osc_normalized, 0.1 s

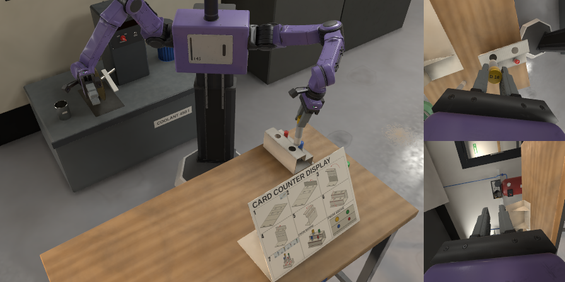R 555 -392 1219, 86 50 1, 1 -1 -100, 22. L 519 376 1120, 4 -24 -97, -99 -17 0, 27. Base. Camera 1693 151 2127, -72 -7 -69, -8 100 -2

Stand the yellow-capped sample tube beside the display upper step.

[0.000, 0.000, 0.000, 0.000, 0.000, 0.000, 0.53, -0.003, 0.002, -0.005, 0.000, 0.000, 0.000, 0.99, 0.000, 0.000, 0.000]
